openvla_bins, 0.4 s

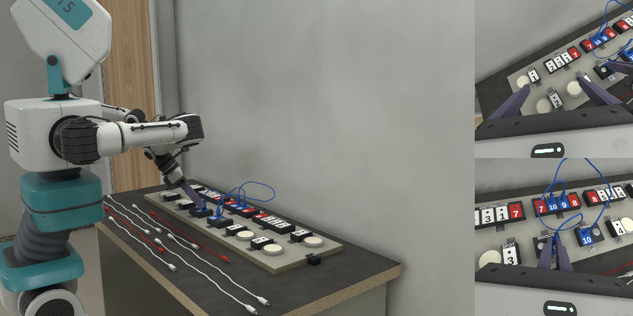R -131 167 1605, 59 76 28, 20 20 -96, 11. L -241 45 1790, 59 76 27, 19 20 -96, 128. Base. Camera 554, -3 -98 -21

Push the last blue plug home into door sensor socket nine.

128 128 128 128 128 128 51 128 128 128 128 128 128 255 128 128 128
